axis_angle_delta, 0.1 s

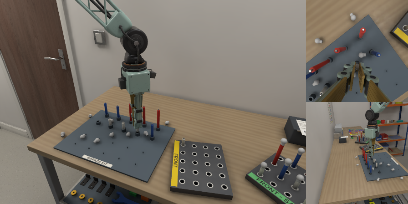R 802 -49 77, 0 0 -100, 4 -100 0, 10. Base. Camera 639 -701 547, 30 82 -48, 94 -33 1

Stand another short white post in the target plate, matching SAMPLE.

position: 0.4 -1.9 2.6; rotation: 0.30 0.95 -0.03 0.2; gripper: 0.0
base: 0.0 0.0 0.0
